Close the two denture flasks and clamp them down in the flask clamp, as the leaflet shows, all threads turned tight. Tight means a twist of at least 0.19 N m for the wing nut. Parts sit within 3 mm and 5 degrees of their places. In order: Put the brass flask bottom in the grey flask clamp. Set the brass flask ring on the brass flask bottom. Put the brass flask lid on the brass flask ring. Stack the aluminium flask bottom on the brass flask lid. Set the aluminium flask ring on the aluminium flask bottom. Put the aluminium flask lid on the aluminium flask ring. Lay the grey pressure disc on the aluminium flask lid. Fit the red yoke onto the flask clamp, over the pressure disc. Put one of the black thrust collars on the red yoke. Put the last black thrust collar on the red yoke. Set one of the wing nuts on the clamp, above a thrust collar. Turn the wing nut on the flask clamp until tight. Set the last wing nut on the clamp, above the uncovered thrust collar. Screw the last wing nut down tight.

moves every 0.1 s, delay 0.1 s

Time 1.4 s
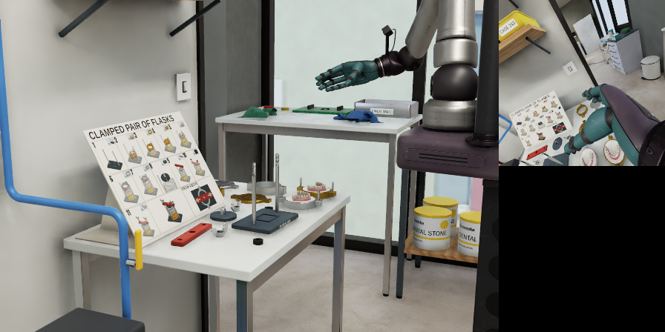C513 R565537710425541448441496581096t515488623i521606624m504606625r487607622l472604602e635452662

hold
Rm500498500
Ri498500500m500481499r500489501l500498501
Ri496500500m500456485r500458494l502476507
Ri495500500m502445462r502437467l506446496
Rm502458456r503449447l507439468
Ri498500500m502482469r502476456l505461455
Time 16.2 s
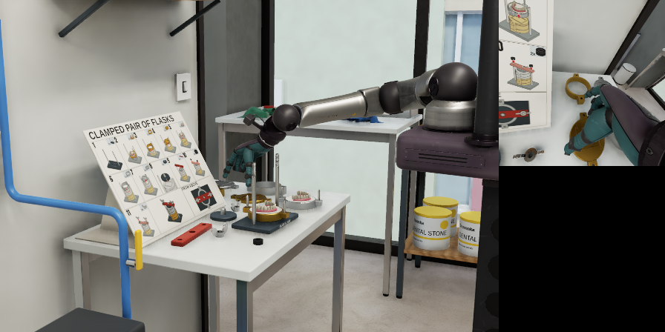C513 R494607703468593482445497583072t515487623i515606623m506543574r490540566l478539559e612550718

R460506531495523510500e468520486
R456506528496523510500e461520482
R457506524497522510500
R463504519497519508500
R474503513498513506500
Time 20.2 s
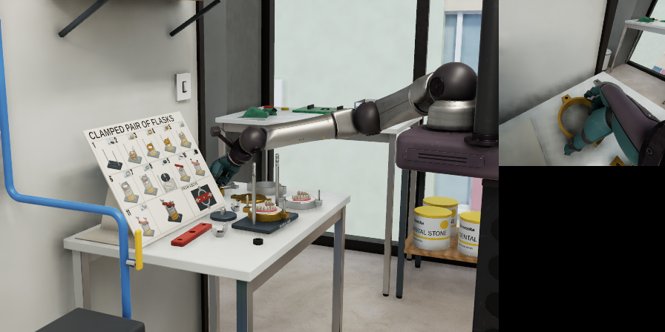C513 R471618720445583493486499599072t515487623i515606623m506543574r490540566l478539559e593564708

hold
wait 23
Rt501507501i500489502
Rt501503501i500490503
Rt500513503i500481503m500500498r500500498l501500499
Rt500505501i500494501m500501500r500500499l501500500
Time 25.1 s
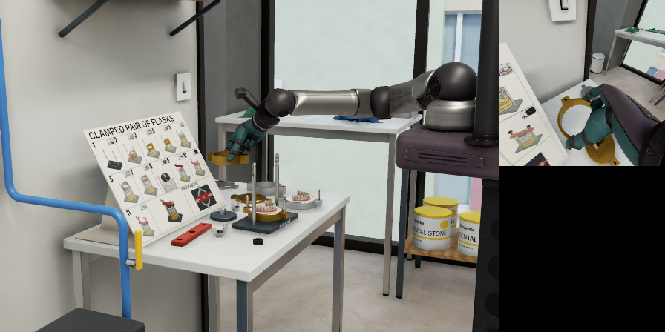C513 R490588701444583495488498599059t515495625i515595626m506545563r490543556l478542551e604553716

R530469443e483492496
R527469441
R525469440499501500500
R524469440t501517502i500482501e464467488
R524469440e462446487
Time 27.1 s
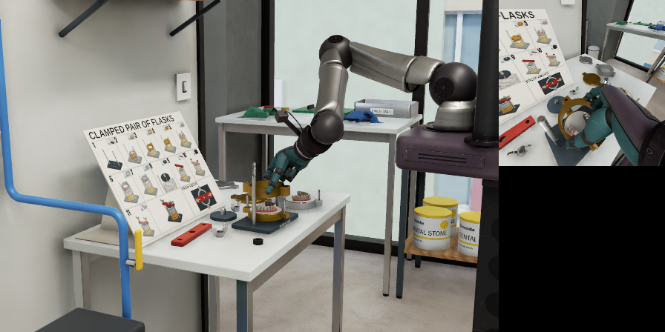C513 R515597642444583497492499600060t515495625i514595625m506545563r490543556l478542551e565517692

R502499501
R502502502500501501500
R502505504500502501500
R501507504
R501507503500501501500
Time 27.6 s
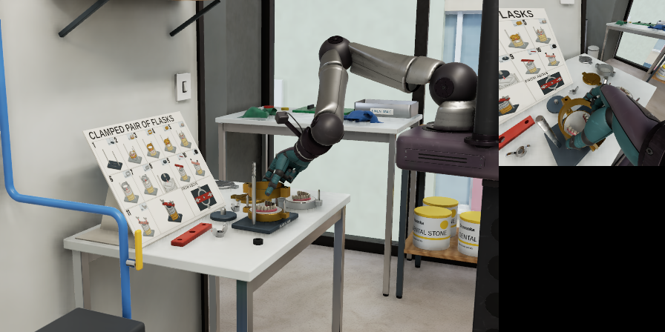C513 R515598643443582497493499600060t515495625i514595625m506545563r490543556l478542551e565517692

R501506501
R501507500
R502510500
R502514500
R502516500e496513498
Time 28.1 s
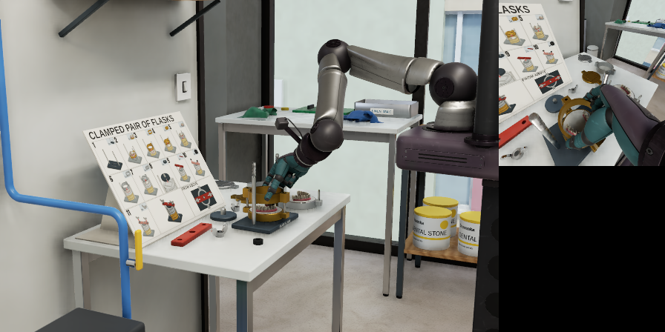C513 R514602643443582498494499600060t515495625i514595625m506545563r490543556l478542551e564520691

R501515500e497513500
R501513500
R501509500
hold
R502502501
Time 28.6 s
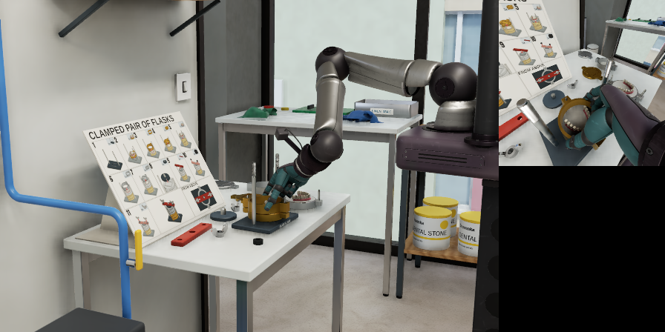C513 R514608643443582498494499600060t515495625i514595625m506545563r490543556l478542551e562524691

hold
hold
hold
Rt499516502i501481501
R501500500t499508501i500491501
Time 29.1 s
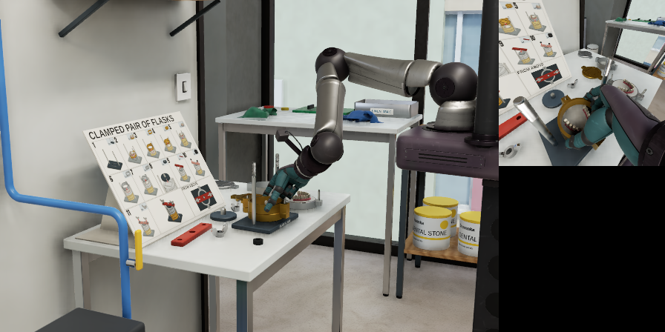C513 R515609643443582498494498600060t516495625i515595625m506545563r490543556l478542551e562525691

Rt501500500i499500500
R501499500t501498500i500502500
R501498500t501496500i500504500
R501497500t500494498i501509498m500499503r500499502l500499501
R501497500t499495499i500508498m500499507r500496503l501497503
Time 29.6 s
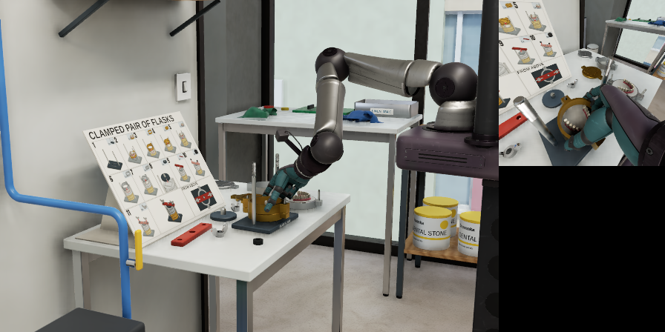C513 R515609643443582498494499600065t516491624i515599625m506545563r490543556l478542551e562525691

R501491500t499497499m500498507r500499505l500498505
R501481500m500499507r500499504
R501465500m500500505r500501505l500500502
R501449500r500499505l501500502e514467508
R501437500500499500500m500501502e520460510
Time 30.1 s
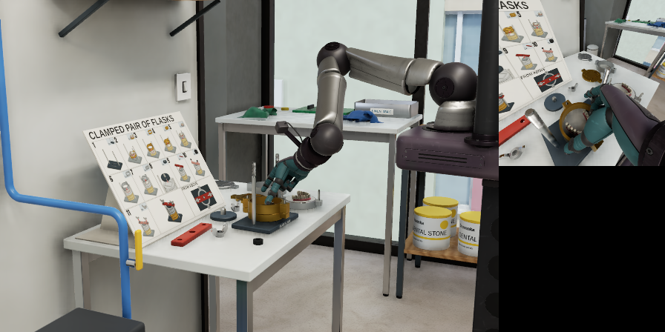C513 R515602643443582498494499600072t515488623i515606623m506543573r490541562l478539556e563521691

R501430500r500500502e524457511
R500429503500499500500r500500501l500500502e528456510
R500429508500499500500e533458512
R498446521l500500502
R495474538500498500500
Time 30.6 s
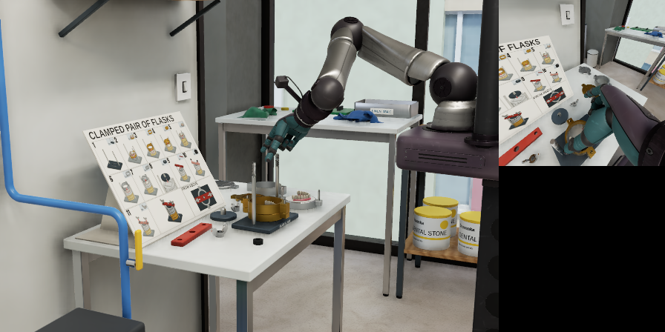C513 R514574644443582497493499600072t515488623i515606623m506544574r490540566l478539559e573504695

R493506552
R492528557e536513531
R493540557500499500500e531521528
R493545555e527525526
R493546555500499500500e525524522
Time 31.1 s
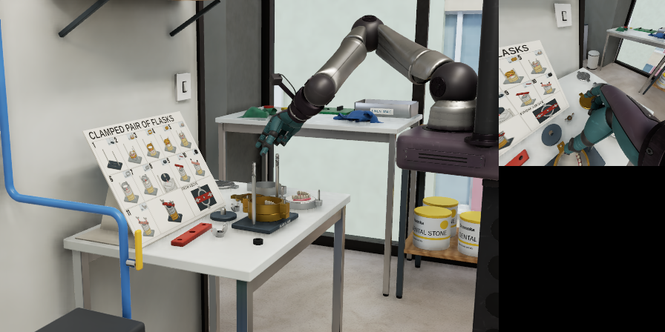C513 R511579665444582496491499600072t515488623i515606623m506544574r490540566l479539559e589503705

R493546555501499500500e523524520
R493547555501499500500e520524517
R493547555e519526516
R493546554500499500500e518526514
R494544553e516526512
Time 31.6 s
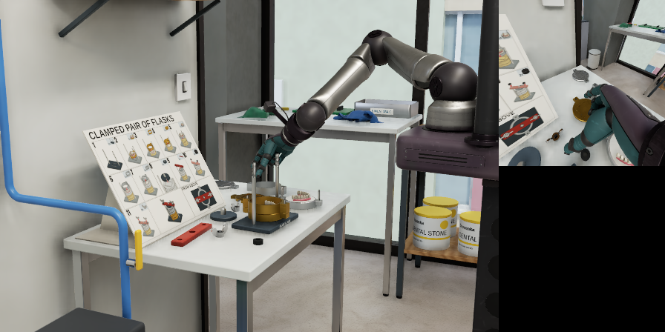C513 R508598687444583495490499599072t515488623i515606623m506544574r490540566l479539559e598513713

R495539547500499499500e514523510
R496531537e508519506
R498521525500499500500
R499511513
hold
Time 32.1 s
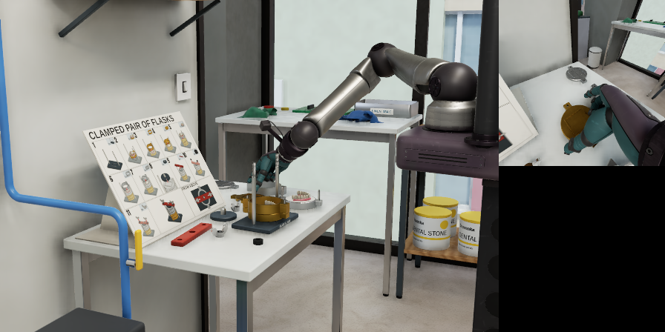C513 R507612703445583494488499599072t515488623i515606623m506544574r490540566l479539559e603522717

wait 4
R500499499
hold
R499499499
hold
hold
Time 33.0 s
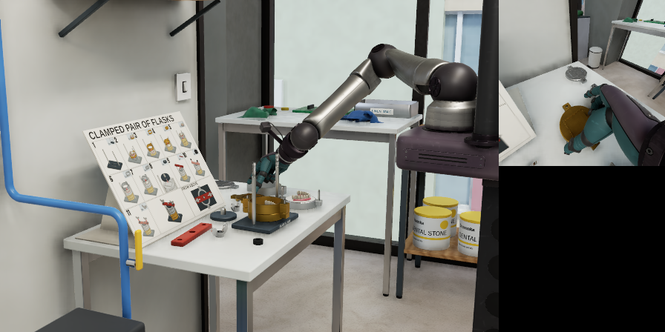C513 R506613704444583494488499599072t515488623i515606623m506544574r490540566l479539559e603523717

hold
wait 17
R501507499
R501516499
R501522499
R501523499
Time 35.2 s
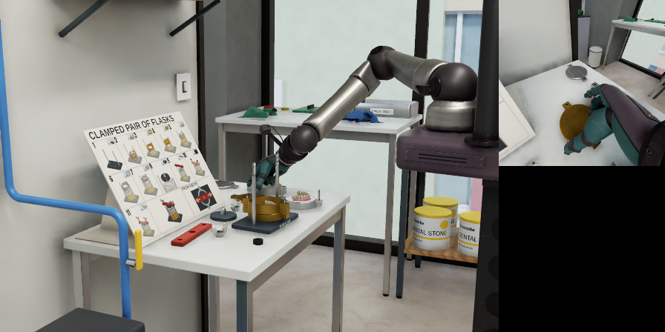C513 R506615704444583494488499599072t515488623i515606623m506544574r490540566l479539559e603524717

R501518499
R501512499
R501507499
R501503500
R501502500501500500500
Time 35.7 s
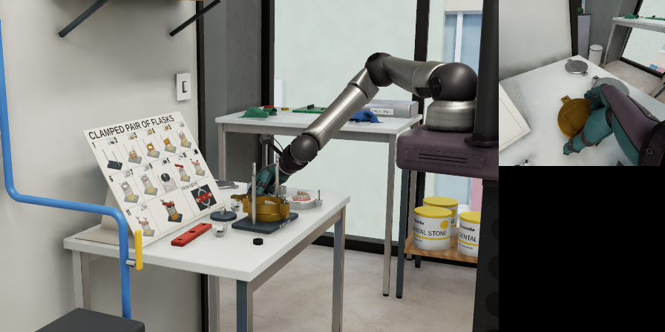C513 R506621704444583494488499599073t517487623i515606623m506544574r490540566l479539559e601529717

Rt497501500
Ri500499500
Rt496502500
hold
Rt495503501
hold
Rt495504500
Rt494504500i500498500
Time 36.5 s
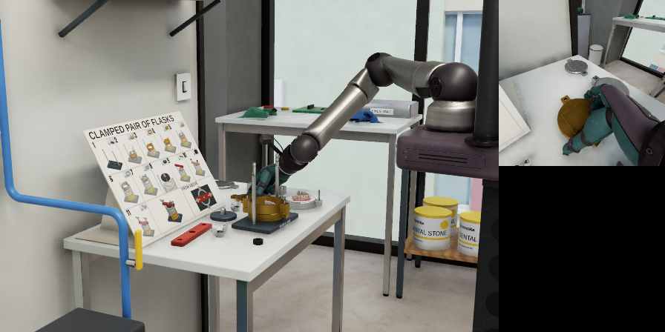C513 R506621704444583494488499599073t517487623i515606623m506544574r490540566l479539559e601529717

Ri500497501
Rt495504501i500495502
Rt496504500i500494502
Ri500493502
Rt496506501i500492502
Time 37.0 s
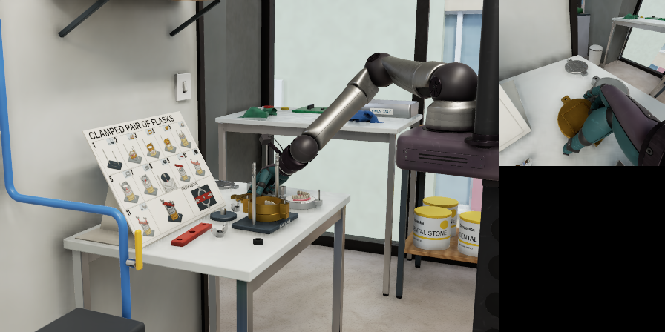C513 R506621704444583494488499599072t517487622i516603624m506544574r490540566l479539559e601529717

Rt498505501
Rt493506501i499492502
Rt497505501
Rt494505500i499493501
Rt500504500i499493501
R501503499t497504500i498493501
Rt501503501
hold
Rt497503501
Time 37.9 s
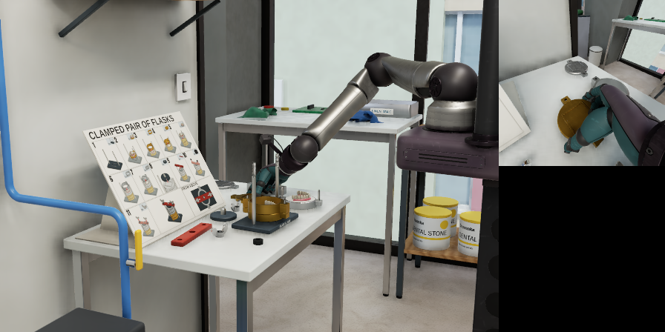C513 R506621704444583495488498599066t517489622i516598626m506544574r490540566l479539559e601529717

Rt498503500i498493501
Rt495503500
Rt497504501
Rt497512504
Rt498520504i500487502m500500498r500500498l500500498
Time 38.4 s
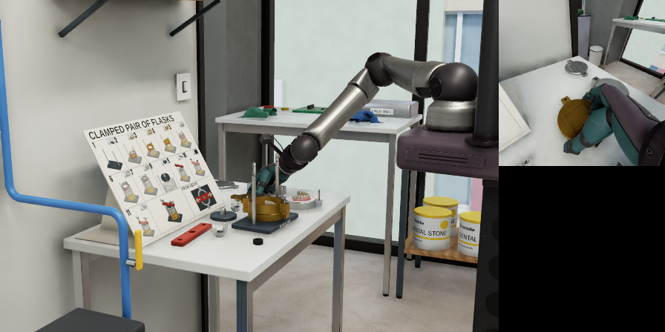C513 R506621704444583494488498599066t517490623i516597626m506544574r490540566l479539559e601529717

Rt499528503i500480502m500500497r500500497l501500497
Rt498531501i500474501m500500497
Rt497530500i500472501m500500497r500500497l501501497
Rm500500497r500500497
R500499500m500500497l500500498
R500490500i501473501m500500497r500500497l500500498
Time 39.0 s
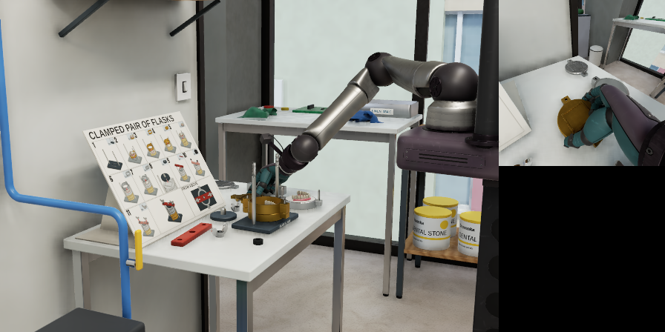C513 R506621704444582494488499599058t519496625i516596626m506544570r490540561l479540555e601529717

R500483499e503489500
R501476498i501472500m500500497r500501497l500501498e506485501
R501473493t503528500i501473500m500500497l500501498
R501469488
R500467476t504528501i501474501m500501498r499501499l500501499
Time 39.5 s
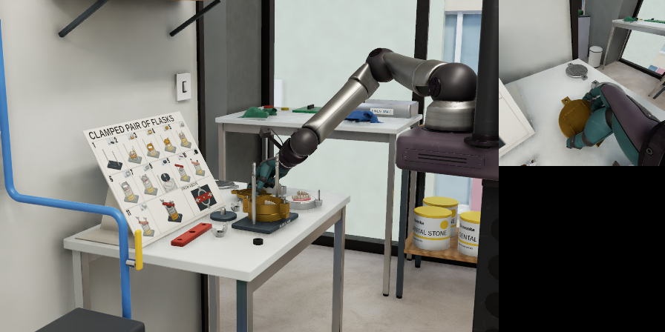C513 R506615703444583494488499599058t514497625i515596626m506544565r490541558l479541552e602525717

R498462464500501500500t503526500i501475501l500501499
R497460453t503524501i501477502e481480489
R497459447t503523501i502478502r500501499
R497460444500501500500t503521501i502479502
R498460443t502521501i502478501r500502499
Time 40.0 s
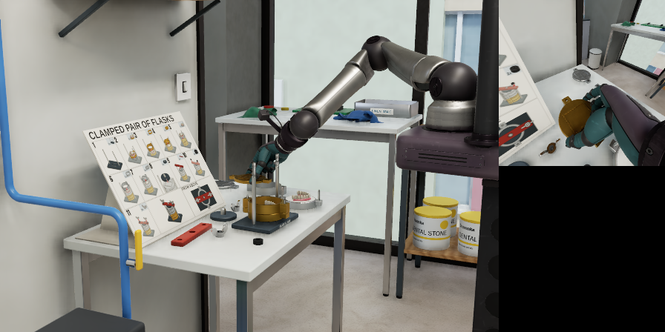C513 R505601689444583495489499599058t516497625i514597626m506545563r490542557l478542551e597516714

R499460443t501522501i501477501e470483479
R502460443500501500500e471485479
R507460445i501479502
R512461446
R516464452t502520501i502480502
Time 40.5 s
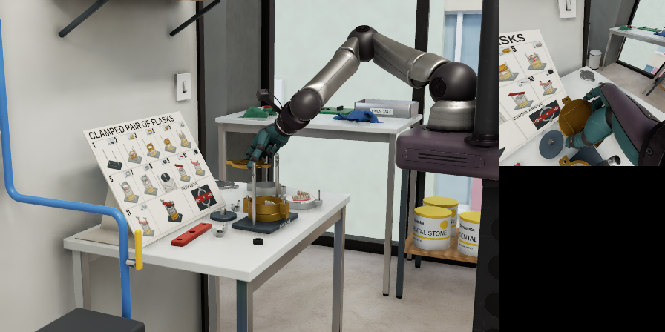C513 R504585666444583496490499600058t516497625i514596626m506545563r490543556l478542551e585509706

R519470460t502521501i502478501
R522479465500501500500e485493485
R525491465
R524511468
R518534476500501500500t501520501i501481502
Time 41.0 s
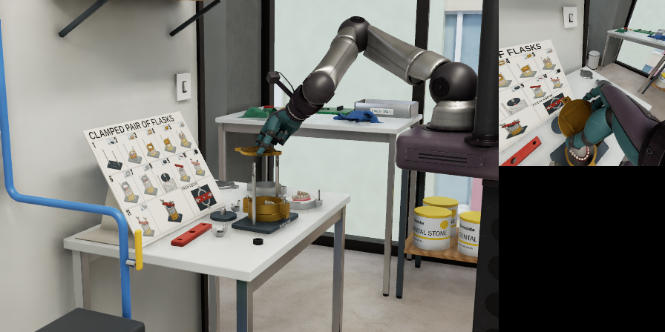C513 R511575649444583496491498600059t517497625i514596626m506545563r490543556l478542551e578504699

R511552487t501519501i501482502e472533487
R506560495t501518501i501483502e476539491
R503554499
R503543500i502480502
R502527500
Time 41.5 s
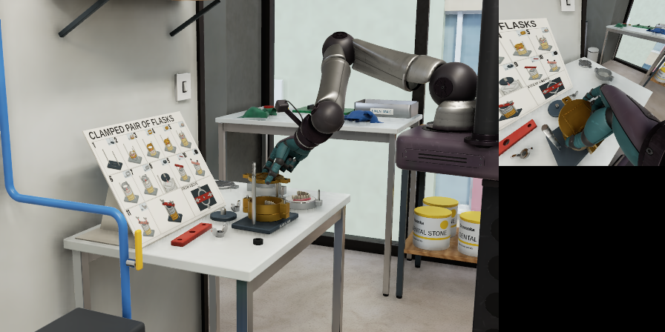C513 R515593643444583497492498600059t516497624i514597626m506545563r490543556l478542551e567516694

hold
R502504500t502519502
hold
hold
Rt502522501i501480501
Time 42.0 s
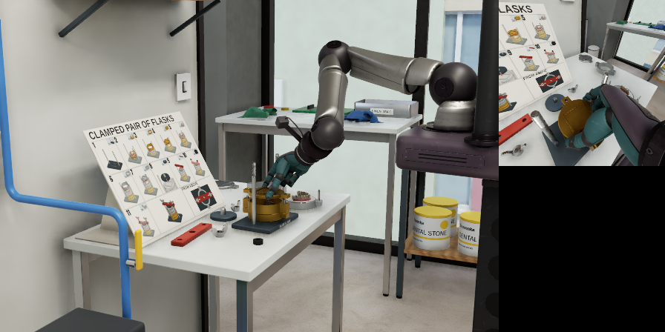C513 R515601643444583497492498600059t516496625i515596626m506545563r490543556l478542551e565520692

Rt502525501i501477501
Rt502526501i501475501
R502497501i502476501
Rt502524501i502477502
hold
R502498501
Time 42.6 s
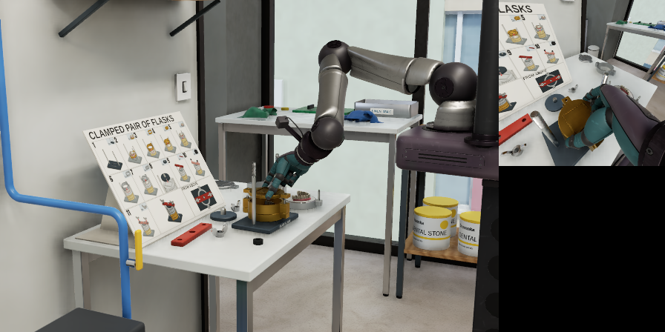C513 R515601643444583497492498600059t516497625i514596626m506545563r490543556l478542551e565520693

hold
Rt503526501i502474501
hold
R501499500
R500501500500500501500
R499503500
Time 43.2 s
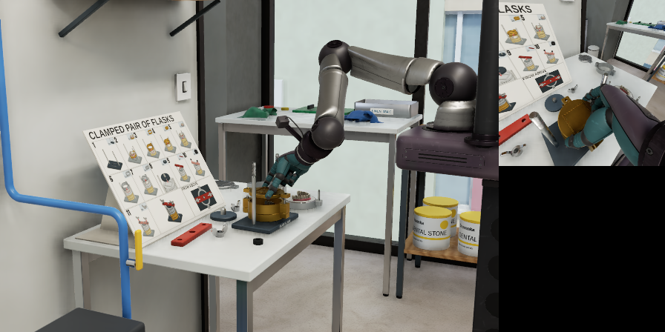C513 R515601643444583497492498600059t517496625i514596626m506545563r490543556l478542551e565520693

R500505501
R500505501
R501506501
R501506500
R502506500t501527501
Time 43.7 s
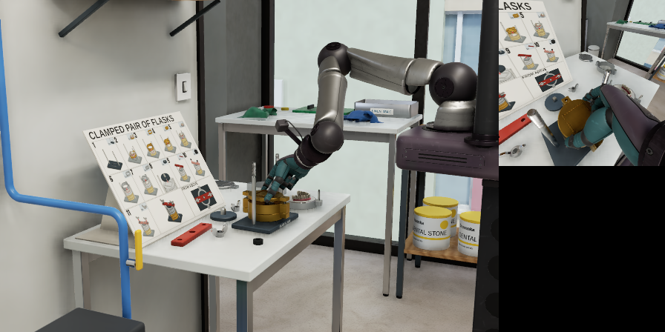C513 R515603643444583497492498600059t517496625i514596626m506545563r490543556l478542551e564521692

R502505500
hold
hold
R501501500
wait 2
Rt500519501i501482501
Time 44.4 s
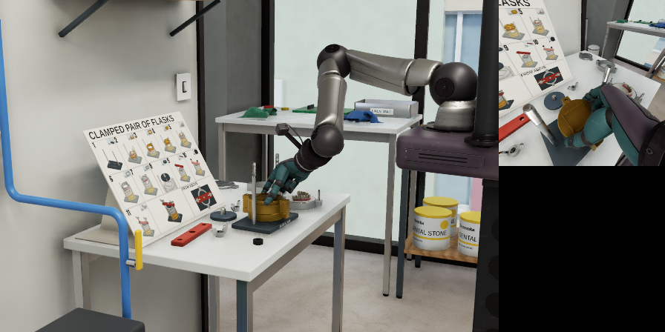C513 R515605643443582497492498600059t518496625i515596626m506545563r490543556l478542551e564523692

Rt500505501i500495501
R501499500t500499500i500501500
Rt500497500i500503500
R501498500t500495499i500504499m500500501
R501496500t498493498i500507498m500499505r500500503l500499501
R504489498501497499500m500500506r500498506l501498505
R509482496501494498500t498497499m500500506r500496505l500498504
R517481492502488495500m500500506r500498505l501499506e510482506
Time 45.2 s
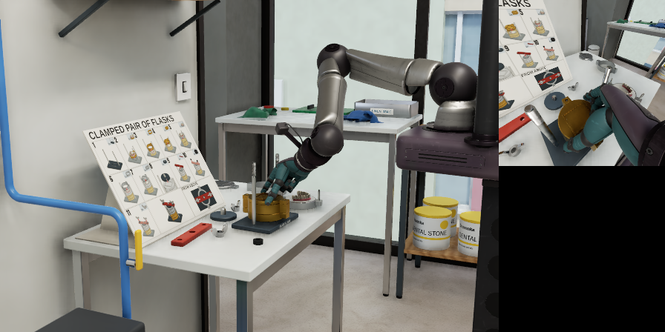C513 R515604643444583497492498600070t517488623i515603625m506544567r490543559l478541552e564522692

R524485489502483493500t499500500m500499505r500501503
R528491487503479492500r500501503l501499504
R529494488503478492500r500500502l500500502
R529497491503478492500l500500501
R529498495504477491500r500499501
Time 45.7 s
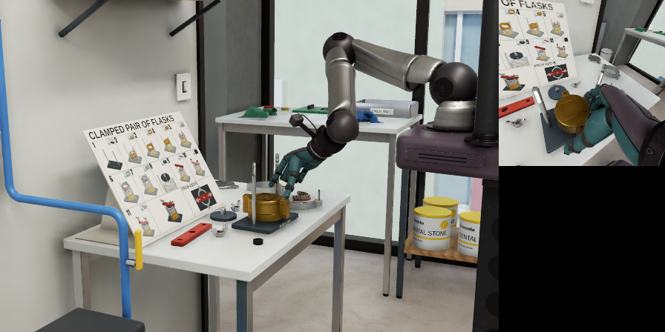C513 R523599638453587488469497595071t516488623i515605624m506544574r490541565l479539559e568514694

R528499502505477491500e526477515
R527499508505477491500
R524500514505477492500
R522501519505478493500
R520502523506478494500
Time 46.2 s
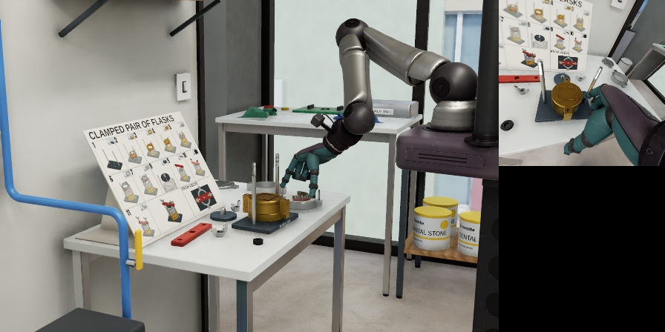C513 R535599638469593481441497580071t515488623i515605624m506544574r490540566l479539559e579504700

R517502527507477494500
R514502530508477494500e549469509
R510502532509476495500
R507503533509477496500
R504503534509477497500
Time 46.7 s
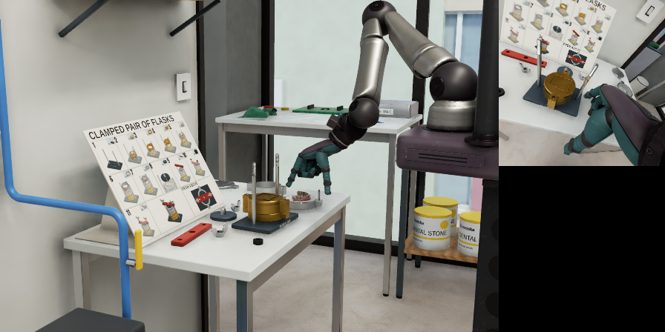C513 R542600649484597483418497557071t515488623i515605624m506544574r490540566l479539559e598491704

R501503534510477497500
R500503535510476497500
R498503535510476498500
R497503535510477498500
R496503535510477498500
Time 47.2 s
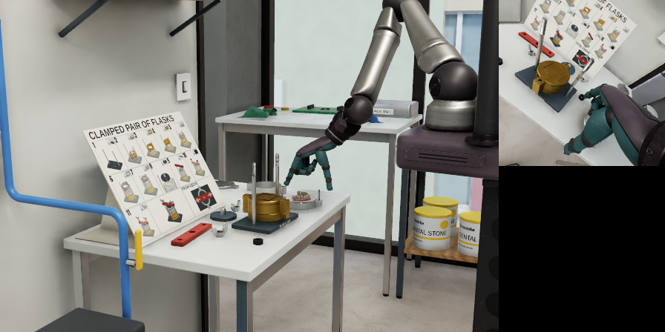C513 R543602663493599492404495526071t515488623i515605624m506544574r490540566l479539559e611482702

R496503535510477498500
R496503535510477498500
R496503534510477499500
R497503531509479499500
R498503526508482499500
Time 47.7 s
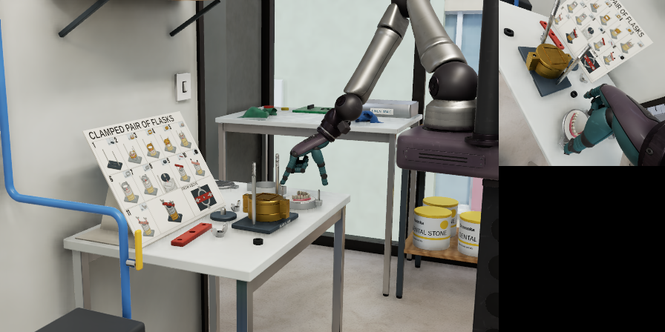C513 R541603678496600505400497493071t515488623i515605624m506544574r490540566l479539559e616480701

R499501518505488499500
hold
hold
hold
hold
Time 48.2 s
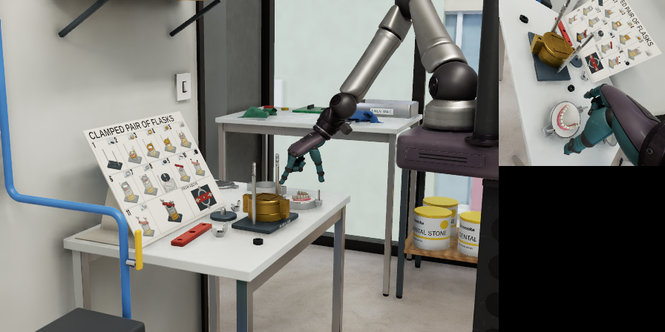C513 R541604685496599511403499477071t515488623i515605624m506544574r490540566l479539559e618481703

hold
R500500499
R499500498
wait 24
R501501500
R501508500
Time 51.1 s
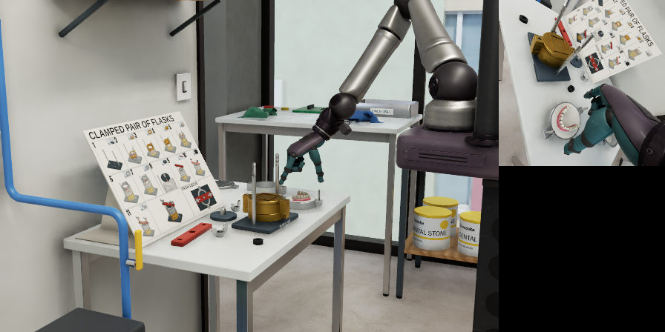C513 R540604685496599511403499477071t515488623i515605624m506544574r490540566l479539559e618481703

R501516500
R501524499
R501528500501500501500
R501527500
R501524500
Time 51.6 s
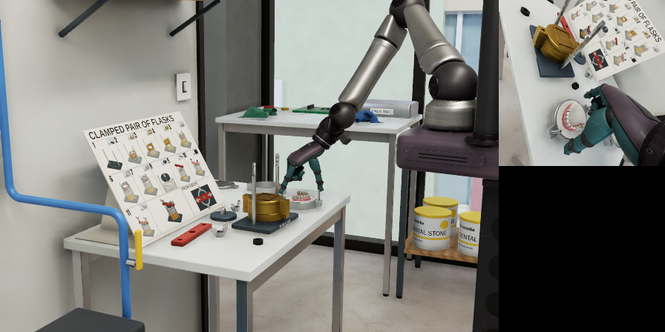C513 R540612685496599511403499477071t515488623i515605624m506544574r490540566l479539559e616487706

R501518499
R501512499
R501507499
hold
hold
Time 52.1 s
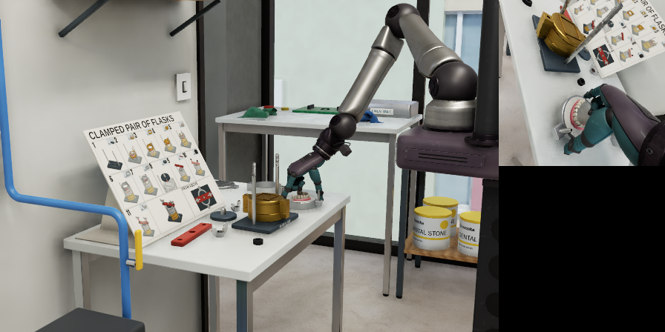C513 R540618685495599512403498477071t515488623i515605624m506544574r490540566l479539559e614494710

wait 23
Rt500511502i500495502
hold
hold
Rt500502501i500497501
Rt500512502i500488503m500500499r500500499l500500499
Rt500522501i500477503m500500497r500500497l500500497
Rt501529501i501472503l501500497
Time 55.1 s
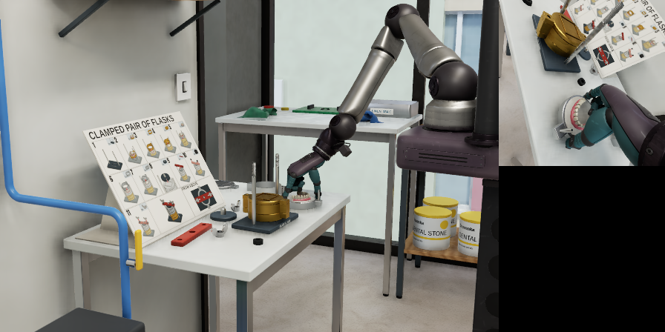C513 R540618685495599512403498477061t515496625i515600625m506544574r490540565l479539559e614494710

Rt501529500m500500497r500500497
R501497500m500500497r500500497l501501498
R501491500m500500497l501500498
R501484499m500500497r500500497l500500498
R500478499m500500497l500500498
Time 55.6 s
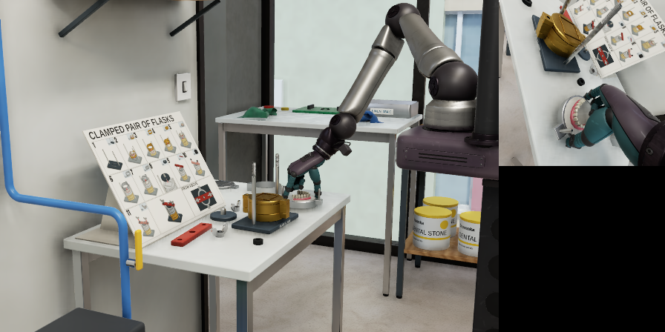C513 R540617685495599512403498477058t516497625i515598626m506544568r490540561l479540555e614494710

R501475496m500500497r500501497l500500498
R502471488500502500500e503472482
R504468475500503500500m500500497l500501498e498468476
R506470456500504500500e488466471
R507475442500504500500m500501498r500501499e477468468
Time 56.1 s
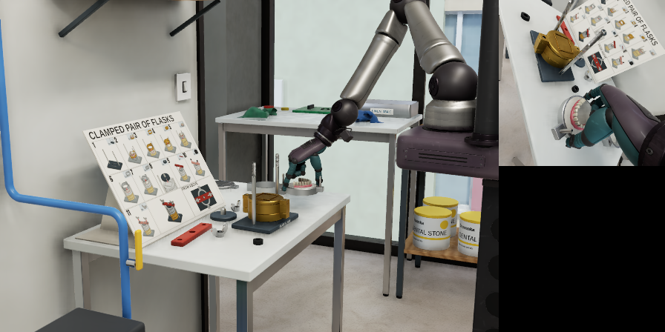C513 R541606681496599512402498479058t516497625i515598626m506544564r490541557l479540552e615484704

R508481432500504500500e466474466
R506485429500505499500e459478464
R501486428500505500500r499501499l500501499e453482460
R495487432500505500500e452486457
R489489441500504500500e456489458
